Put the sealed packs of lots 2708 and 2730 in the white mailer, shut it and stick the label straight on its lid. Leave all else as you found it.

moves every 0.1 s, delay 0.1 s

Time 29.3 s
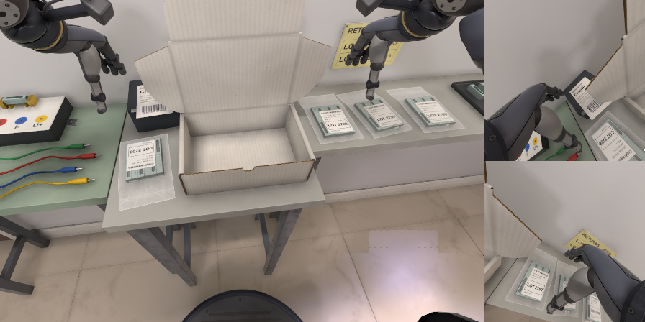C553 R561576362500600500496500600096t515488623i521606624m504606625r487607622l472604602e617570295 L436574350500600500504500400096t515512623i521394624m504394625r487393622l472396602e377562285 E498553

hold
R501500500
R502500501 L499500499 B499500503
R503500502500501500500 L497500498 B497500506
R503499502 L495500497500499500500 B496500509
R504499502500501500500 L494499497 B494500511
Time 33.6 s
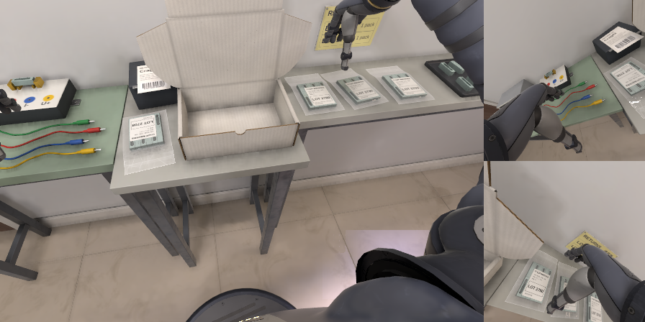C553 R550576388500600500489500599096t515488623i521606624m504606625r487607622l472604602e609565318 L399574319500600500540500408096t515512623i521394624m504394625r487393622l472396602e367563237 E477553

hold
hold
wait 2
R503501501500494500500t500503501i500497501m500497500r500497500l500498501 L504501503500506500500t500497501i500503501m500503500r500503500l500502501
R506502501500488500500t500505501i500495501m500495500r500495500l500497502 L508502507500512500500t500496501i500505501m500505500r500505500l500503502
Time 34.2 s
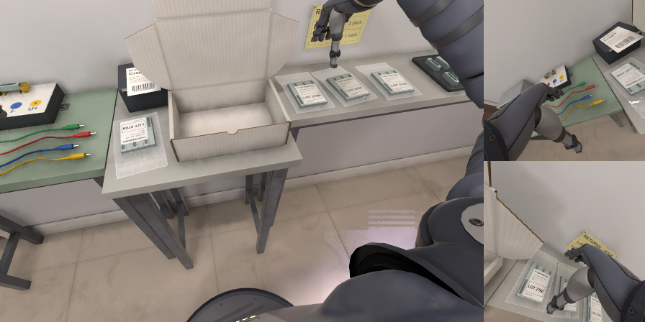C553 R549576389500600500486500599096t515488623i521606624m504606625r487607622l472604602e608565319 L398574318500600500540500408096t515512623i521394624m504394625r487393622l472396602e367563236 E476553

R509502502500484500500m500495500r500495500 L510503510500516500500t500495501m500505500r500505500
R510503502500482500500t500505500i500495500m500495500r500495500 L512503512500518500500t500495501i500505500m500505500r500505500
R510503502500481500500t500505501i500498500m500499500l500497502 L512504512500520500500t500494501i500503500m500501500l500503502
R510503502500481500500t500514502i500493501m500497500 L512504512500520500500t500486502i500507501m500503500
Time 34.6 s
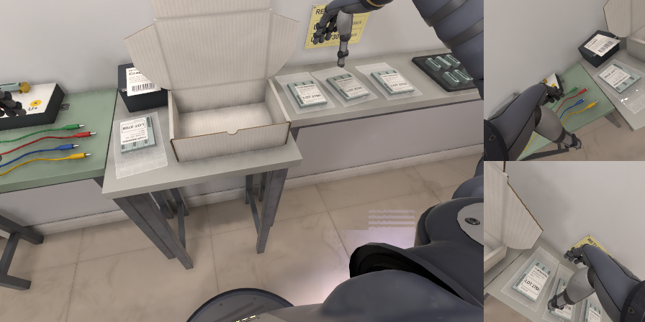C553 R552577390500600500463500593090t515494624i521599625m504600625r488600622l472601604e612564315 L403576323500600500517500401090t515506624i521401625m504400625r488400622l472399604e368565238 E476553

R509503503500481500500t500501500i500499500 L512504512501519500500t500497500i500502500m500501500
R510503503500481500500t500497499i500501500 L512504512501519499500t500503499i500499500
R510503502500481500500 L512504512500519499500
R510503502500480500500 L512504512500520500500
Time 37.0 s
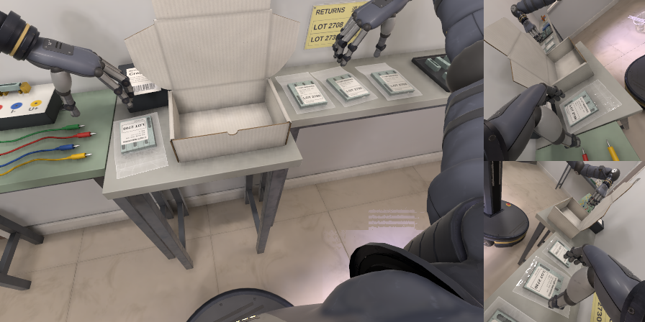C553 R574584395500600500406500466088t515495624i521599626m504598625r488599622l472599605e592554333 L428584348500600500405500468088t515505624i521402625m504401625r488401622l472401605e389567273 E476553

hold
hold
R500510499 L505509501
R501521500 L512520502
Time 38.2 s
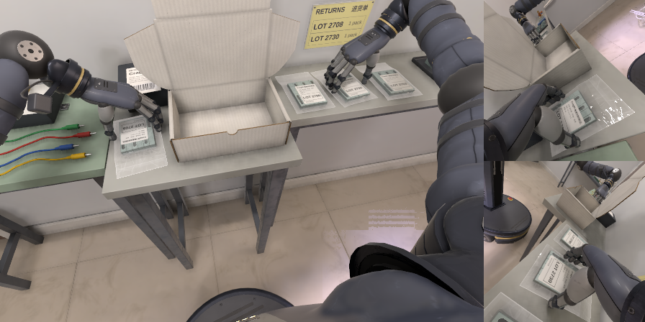C553 R575606396500600500406500465088t515495624i521599626m504598625r488599622l472599605e593564331 L438606350500600500405500468088t515505624i521402625m504401625r488401622l472401605e392579272 E476553

Rm500501500
Rt500504500i500496500m500495500r500496500l500499501 Lt500495500i500504500m500505500r500504500l500501501
Rt500510500i500489500r500489500l501492503 Li500510500m500511500r500511500l501508503
Rt500505500m500494500l501491504 Lt500495500l501509504
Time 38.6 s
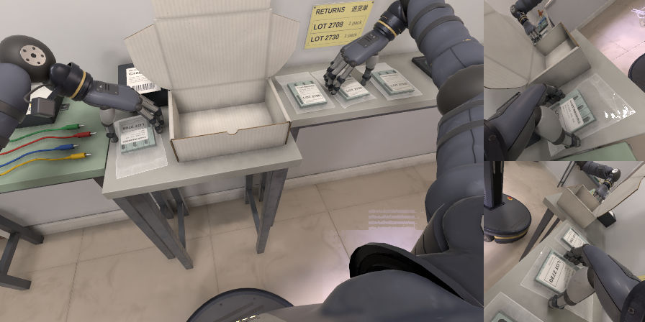C553 R575606396500600500406500465081t515499624i521595626m504595625r488595622l472596607e593564331 L438606350500600500406500467081t515501624i521406626m504404625r488405622l472404606e392579272 E476553

Rt500505500i500496500m500494500r500495500l500495502 Lt500495500i500504500m500506500r500505500l500505502
Rt500503500i500499500m500499500r500496500l500499500 Lt500494500i500504500m500504500r500502500l499501500
Rt500514501i500494501m500497501l500499500 L499501500
Rt501527499i500487500m500493500r500496500 Lt500492501m500502500r500504500l500503500
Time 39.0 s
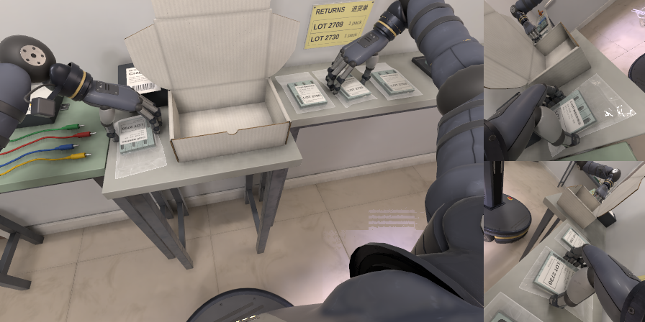C553 R575606396500600500406500465077t515500624i521592625m504592625r487590622l473589609e593564331 L438606350500600500406500467076t515500624i521409625m504409625r488410622l472410609e392579272 E476553

Rt502536497i500482500m500490500 Lt500479500i500510500m500506500r500505500
Rr500496500 Lt501466498i500517500m500510500
Lt501463497i500518500m500511500l500501500
hold
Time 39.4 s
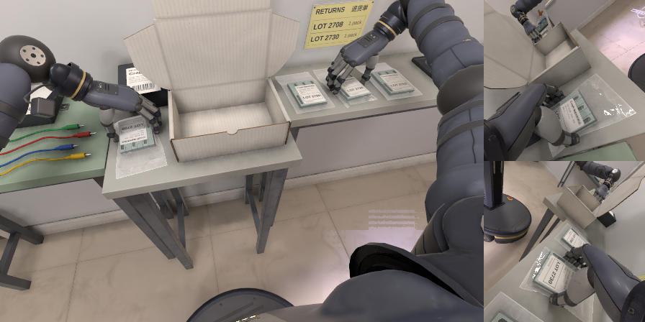C553 R575606396500600500406500465075t516502624i521592625m504592625r487590621l473589609e593564331 L438606350500600500406500467075t516499624i521410625m504409625r488410622l472413609e392579272 E476553

Rr500495500l500499500 Lr500504500
Rt501535496 Li499519499
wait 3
R503493501 L495495493
R506485502 L491487485
R505474502 L487478476r500504500
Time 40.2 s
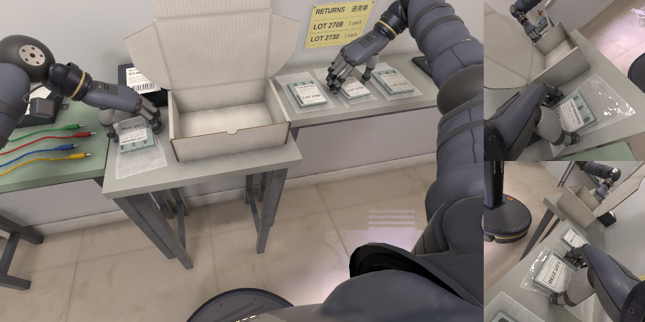C553 R576605396500600500406500465075t516502625i521592625m504593625r487590621l473588609e593563331 L436605347500600500406500467074t516499624i521410625m504409625r487411622l472413609e390579270 E476553

R502467500 L485471471501498500500r500504500
R500469499 L489469472500493500500
R500477499 L495471477500487500500r500504500e481488480
R501489500 L500474483500483500500
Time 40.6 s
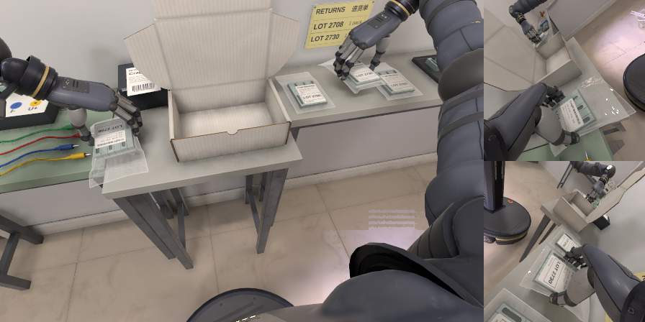C553 R577593396500600500406500465075t516502625i521592625m504593625r487590621l473588609e591558333 L432594336500600500408500460074t516499625i520410625m504409625r487412622l472413609e382575261 E476553

R500496500 L504477487500481500500
L506479490500481499500
L507480491500482499500
L509482492499482500500
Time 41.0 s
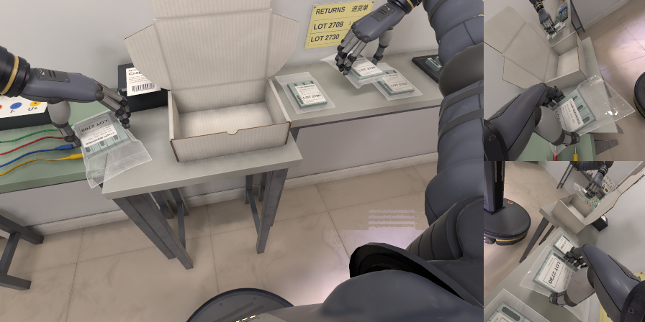C553 R577591396500600500406500465075t516502625i521592625m504593625r487590621l473588609e591557333 L433584331500600500422500437074t516499625i520410625m504409625r487412622l472413609e377572256 E476553

L511483494499481500500
L514484498500481500500
L518487501500482500500r501504500
L523490505500482500500
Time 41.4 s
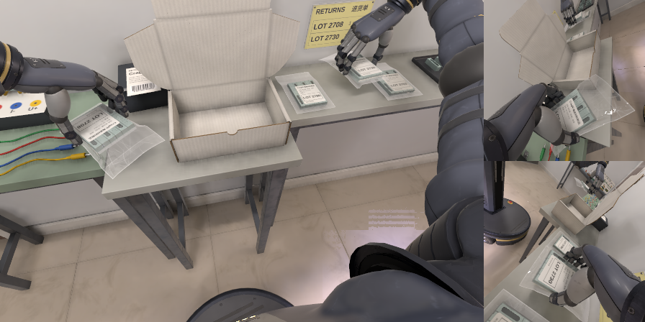C553 R577591396500600500406500465075t516502625i521592625m504593625r487590621l473588609e591557333 L438578330500600500443500418074t516499625i520410625m504409625r487412622l472413609e378567259 E476553

L528493509500481500500
L534496514500481500500
L539499518500482500500
L542501521500482500500r500504500
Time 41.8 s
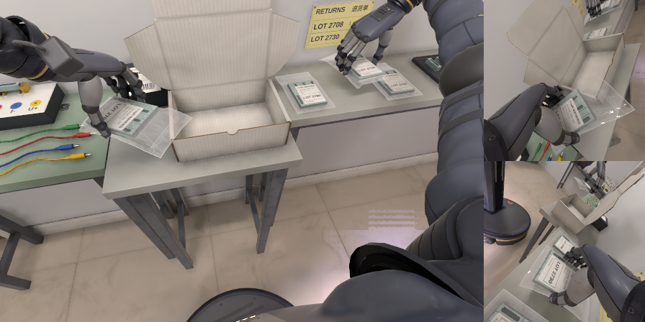C553 R577591396500600500406500465075t516502625i521592625m504593625r487590621l473588609e591557333 L451576334500600500467500406074t516499625i520410625m504409625r488412622l472413609e387563271 E476553

L543501522500481500500
L542500521501481500500
L542500521501481500500
L542501521500482500500r500504500e544479527
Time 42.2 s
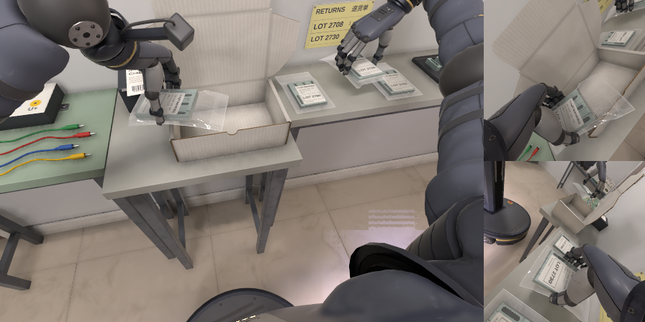C553 R577591396500600500406500465075t516502625i521592625m504593625r487590621l473588609e591557333 L469576344500600500494500400074t516499625i520410625m504409625r487412622l472413609e404559286 E476553

Re500499500 L541501520500483500500e543474522
L533500516501485500500e537481516
L524500511501489499500e528486510
Re502498499 L511499506501494499500e514491505
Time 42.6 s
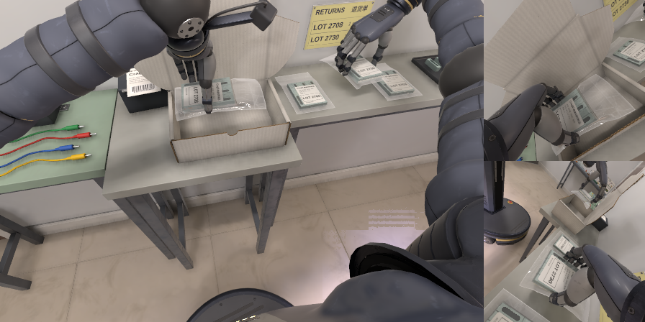C553 R577592396500600500406500465075t516502625i521592625m504593625r487590621l473588609e590558333 L485578352500600500518500402074t516499625i520410625m504409625r487412622l472413609e420551294 E476553

Le504495501
R500497499
hold
hold
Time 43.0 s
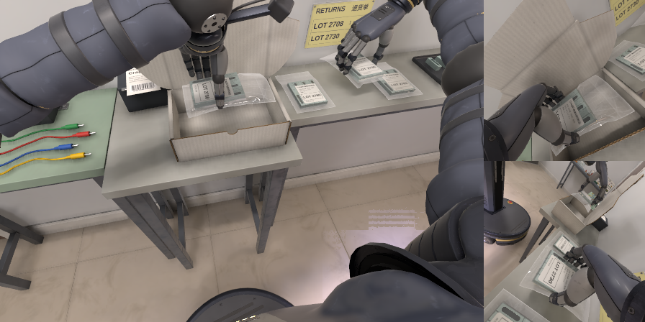C553 R577591396500600500406500465075t516502625i521592625m504593625r487590621l473588609e591556333 L487577353500600500521500402074t516499625i520410625m504409625r487412622l472413609e421549294 E476553

hold
hold
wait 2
L500507499e497499499
L500517500e497497499
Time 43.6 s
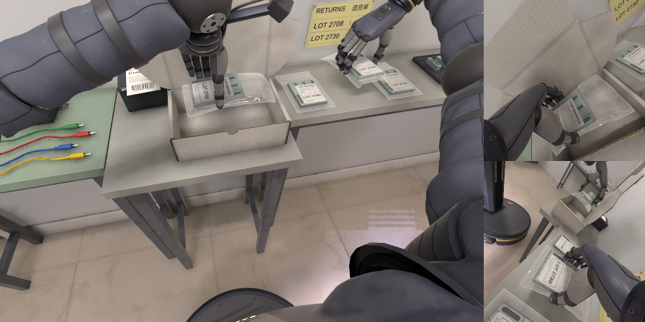C553 R577591396500600500406500465075t516502625i521592625m504593625r487590621l473588609e591556333 L487578353500600500521500402074t516499625i520410625m504409625r487412622l472413609e421549294 E476553

L499527500e496504499
L499534501e498513500
L499537501
R499498498500501500500 L499535500
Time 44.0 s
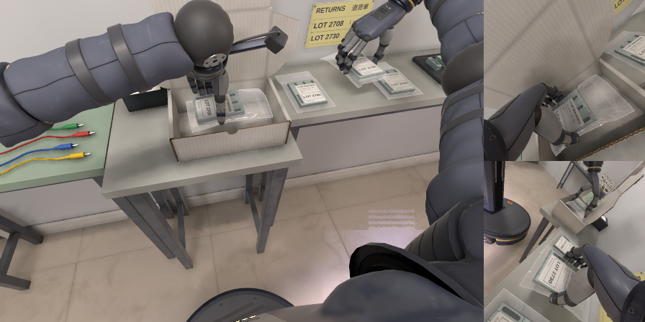C553 R577590396500600500406500465075t516502625i521592625m504593625r487590621l473588609e591556333 L487591354500600500521500402074t516499625i520410625m504409625r487412622l472413609e419553293 E476553

R493495493500506500500 L500527500500500500500
R488493487500511500500 L500521500i501518499
R483490481501515500500 L500516499t500474499i501512500m500506499r500501500l500497500
R480488479501518500500e536503469 L500512499t499492501i501500501m500499500r500494500l500492498
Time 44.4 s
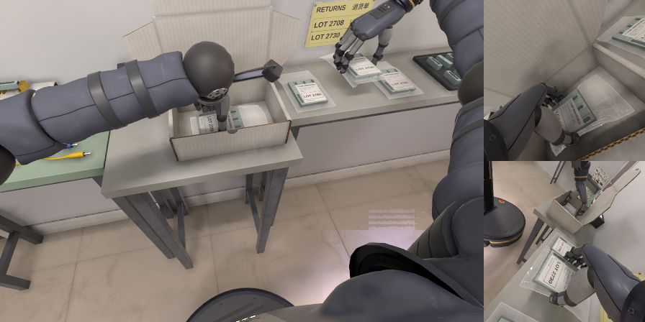C553 R573588392501600500402501479075t516502625i521592625m504593625r487590621l473588609e601560326 L487602354500600500521500402074t516499625i520410625m504409625r487412622l472413609e419559293 E476553

R479488477500520501500t501535496i500481500m500489499e533497470 L500506499t499504500i501493500m500493500r500491500l500491498
R479488477500520501500 Lt499507500i501492500m500493500r500491500
R479489478500519501500 Lt500508499i500494500r500493500l500496498
R478489479500519501500 Lt500504500i500497500r500497500l500497499
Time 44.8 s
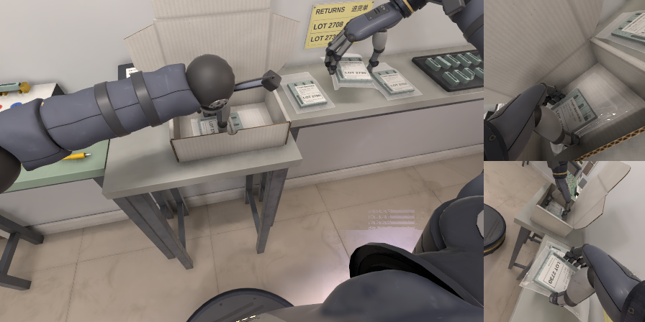C553 R564585382501600500400501508075t516502625i521592625m504593625r487590621l473588609e613559314 L487605354500600500521500402088t515504625i521401625m504402625r487402622l472404606e419560293 E476553

R478489478500519501500 Ll500497499
R479488478500519501500 L499498499t500499500i500501500l500499500
R479488478500519501500 L499490499i500501500l500499500
R479489479500519500500 L500479500
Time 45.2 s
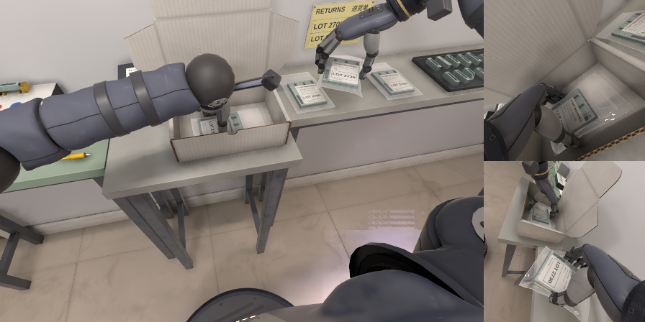C553 R555580373500600500406500535075t516502625i521592625m504593625r487589621l473588609e620555305 L487603354500600500521500402088t515505625i521401626m504401625r487401622l472402606e419560293 E476553

R478490479500519500500 L500465500
R476490480500519501500t501535496r500495500 L499456499t500496500i500503500m500504500r500504500l500504502
R474490481500519501500 L493452497501501500500t500488500i500511500m500512500r500511500l500511503
R470491483499519501500 L485456495503501500500t500488500i500511500m500512500r500511500l500511503e487475494
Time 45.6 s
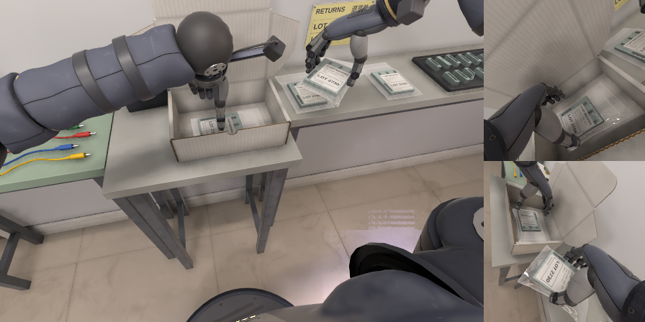C553 R545577365500600501420500560074t516503625i521592625m504592625r487588621l473588609e622554302 L486586353500600501521501402079t515500625i521406626m504406625r487406622l472406608e418551293 E476553

R464493485499519500500 L470469491505502500500t500489500i500511500m500512500r500511500l500509502
R459495487499519500500 L458482488506503500500i500505500m500506500l500504500
R453497490500519500500 L451491486507503500500t500492500i500503500m500502500r500505500
R448499492500518500500e459509547 L450494485508503500500t500499500i500502500m500503500l500503500
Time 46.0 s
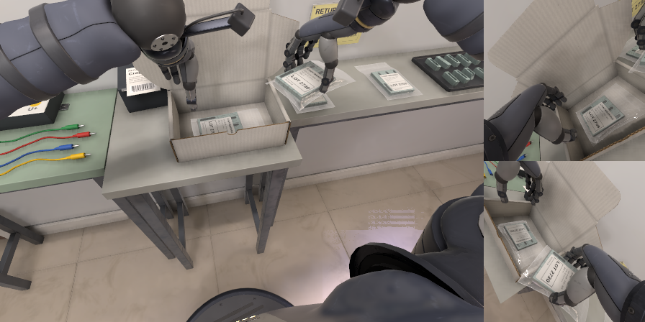C553 R528575359500600500439500580074t516503625i521592626m504592625r487588621l473588609e613558315 L470576349500600510517510402058t515489625i521416626m504416625r487416622l473416609e403548285 E476553

R446499494500518500500e449504549 L451494486509503500500t500497500i500504500m500504500r500504500
R445499494500518500500 L451493487510503500500i500504500
R445500493500518500500 L451492489512504500500t500492500m500501500
R447503493500517501500e437494533 L452490492514504500500t501480497i500509499m500504499e460510453
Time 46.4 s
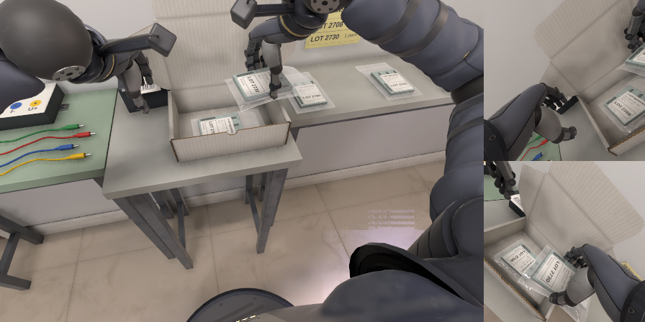C553 R505575356500600500462500593074t516503625i521592625m504592625r487588621l473588609e588559334 L449573344501597525512525404050t515485625i521420626m504420625r487420622l472418609e383553268 E476553

R454512494500514501500e450493522 L455489494516504500500t500496500i500503500m500502500e465510451
R465524496500511500500e464492513 L459490495516504500500t500506500i500499500m499500500e472511451
R481535498500507500500e485500505 L468491497514503501500
R494540500e500511499 L477494498510502501500m500499500
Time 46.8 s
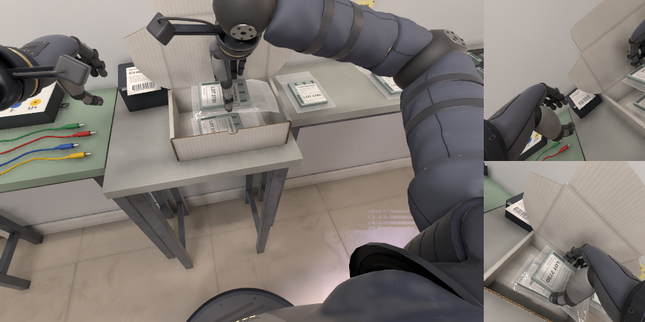C553 R489585355500600500479500598074t516503625i521592625m504592625r487588621l473588609e573557341 L432569343502589546507546412047t515483624i521421626m504421625r487420622l472418609e372557248 E476553

R501537500e505516498 L489498499505501500500
R502529500r501496500e505514497
R501522499t500524499i500487501m500494500r501499500l500502500e504510498 L500500500
R500515500t499506501i500498501m500501500r501506500l499507498
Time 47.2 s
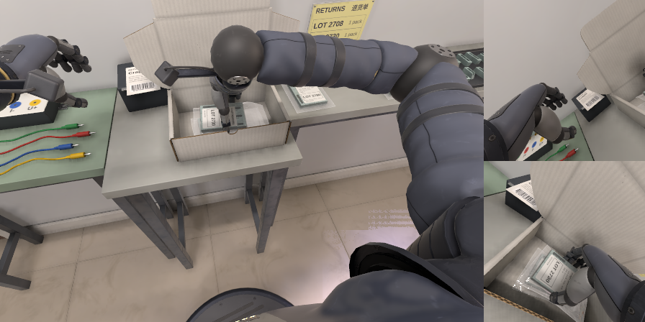C553 R489599354500600500479500598073t516504625i521592626m504592625r487588621l473589609e574563340 L428568343503586550506550414050t515486624i521421626m504421625r487420622l472418609e370558244 E476553

R500509499t499493500i500505500m500506500r500511500l500508497
Rt499490500i500506500m500506500r500511500l500508497
Rt500489499i500507499r500506500
Rt500495499i500503499
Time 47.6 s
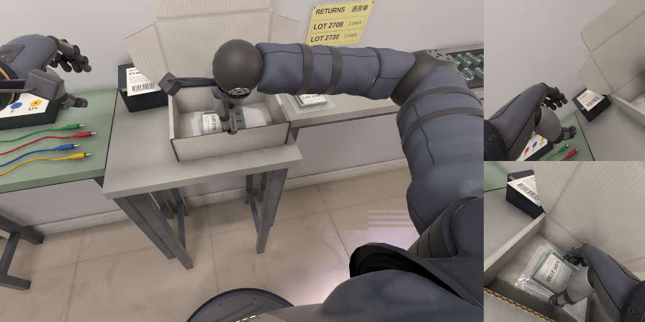C553 R489601354500600500479500598088t515495625i521598626m504598625r487599622l472598606e575564340 L428568343503587550506550414050t515486624i521421626m504421625r487420622l472418609e370558244 E476553

Rt500500499
Rt500501500i500499500
R500498500t500496500i500504500m500505500r500504500l500504498
R500490500t500493499i500507499m500508500r500507500l500506497
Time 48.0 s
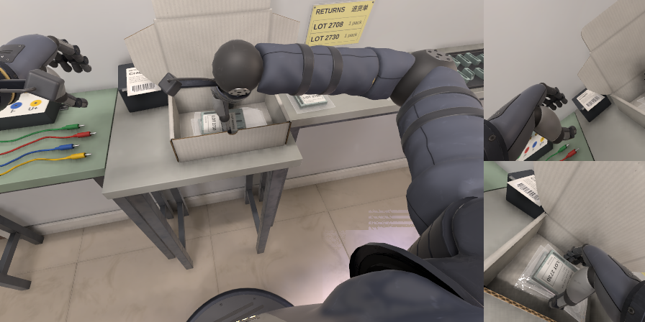C553 R489601354500600500479500598090t515494624i521600625m504599625r488600622l472599605e575563340 L428568343503587550506550414050t515486624i521421626m504421625r487420622l472418609e370558245 E476553

R500478500
R501463500501500500500r500504500
R501453500502499500500
R503448500507497502500
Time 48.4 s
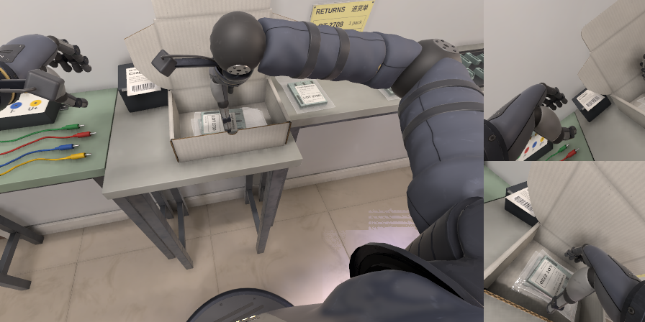C553 R490586354500600501478499598096t515488623i521606624m504606625r487606622l472604603e573557341 L428568343503587550506550414050t515486624i521421626m504421625r487420622l472418609e370558245 E476553

R506448500511495504500e510477497
R508449500514494505500e515479495
R509450500516493505500e516481493
R509452500516493505500
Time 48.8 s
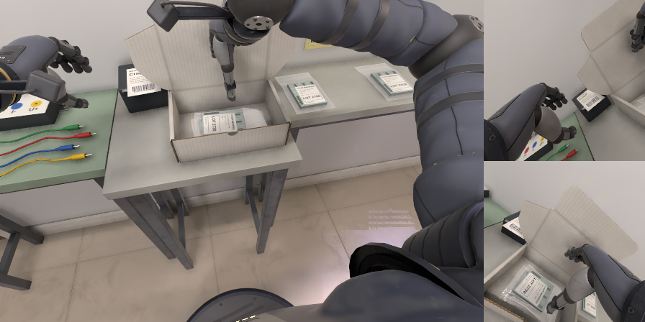C553 R492564355492598521471478593096t515488623i521606624m504606625r487607622l472604603e578548339 L428568343503587550506550414050t515486624i521421626m504421625r487420622l472418609e370558245 E476553

R508452501516493505500
R507456503516493505500
R506462506516494506500
R502471512516495507500
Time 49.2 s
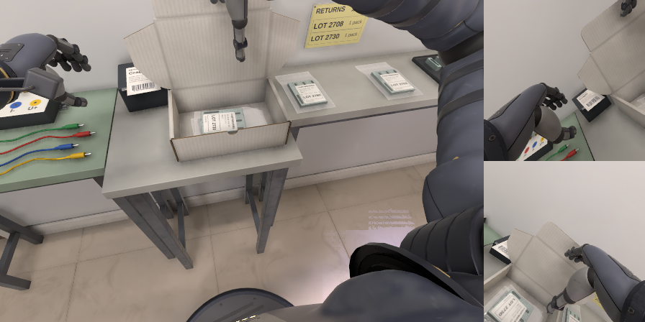C553 R495545358481589542465454582096t515488623i521606624m504606625r487607622l472604603e585544336 L428567343503586550506550414050t515486624i521421626m504421625r487420622l472418609e370558245 E476553

R499480518516496507500
R497489524515496506500e514511494
R495497527514497506500e513511494
R495507527510498505500e509515496
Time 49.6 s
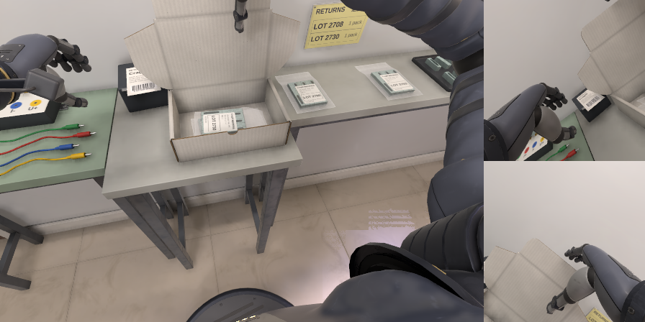C553 R493539368471575559466434567096t515488623i521606624m504606625r487607622l472604603e591548333 L428568343503586550506550414050t515486624i521421626m504421625r487420622l472418609e370558245 E476553

R495516526505499503500e505515498
R494521525502500502500
R494522523502500501500
R495519520
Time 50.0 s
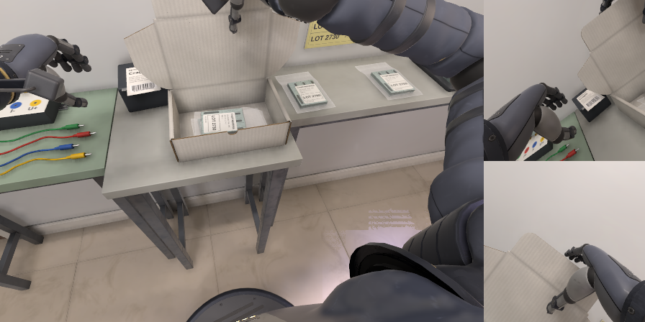C553 R491546378468571563467430563096t515488623i521606624m504606625r487607622l472604603e592554333 L428568343503587550506550414050t515486624i521421626m504421625r487420622l472418609e370558244 E476553

R497515516
R498509509
hold
hold
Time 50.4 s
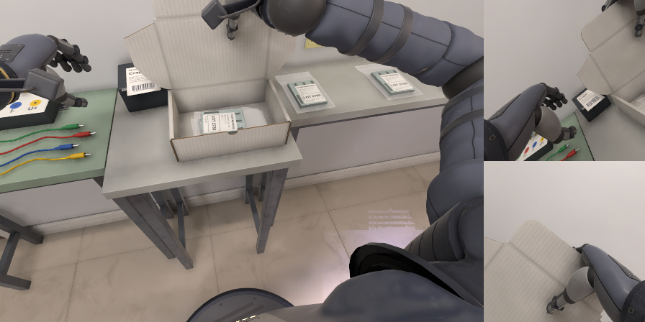C553 R490550383468571563467429563096t515488623i521606624m504606625r487607622l472604603e591557333 L428568343503587550506550414050t515486624i521421626m504421625r487420622l472418609e370558245 E476553

hold
R500500500
R500500499501500501500
R501500494505500503500
R502501489509500505500
R501500489513500507500
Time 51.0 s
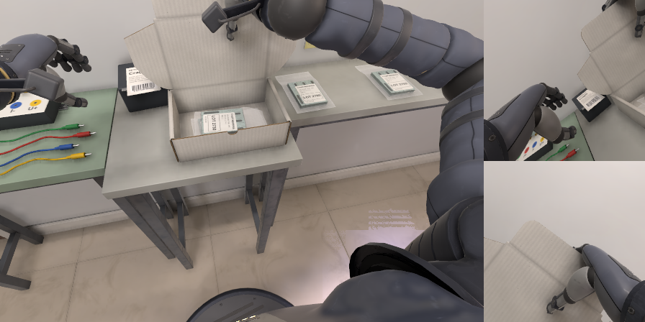C553 R490550381466567566469426559096t515488623i521606624m504606625r487607622l472604603e593559332 L428568343503587550506550414050t515486624i521421626m504421625r487420622l472418609e370558245 E476553

R500500492515500508500
R499500495516500508500
R499502496516500508500l499501500
R499508494513500508500e502516496
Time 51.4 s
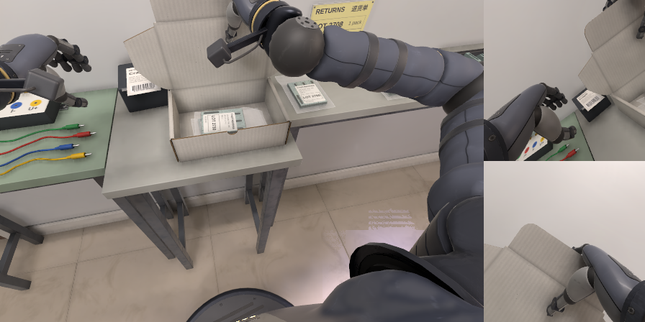C553 R490548378460547579478412542096t514484622i521606624m504606625r487607622l472604602e594566330 L428568343503586550506550414050t515486624i521421626m504421625r487420622l472418609e370558245 E476553

R500513491510500506500t502505502
R501520489506500504500t503506502
R501527490t503506502
R500532494499500503500t501502501
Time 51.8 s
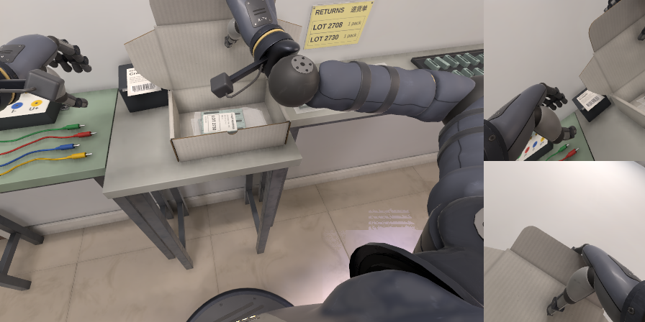C553 R491551373458535584482406530096t515489623i521606624m504606625r487607622l471607600e596570329 L428567343503586550506550414050t515486624i521421626m504421625r487420622l472418609e370558246 E476553

R500529497t500498500
R500525497t499498499l501497502
R500519498l501497502
R499504502499500501500l501497502
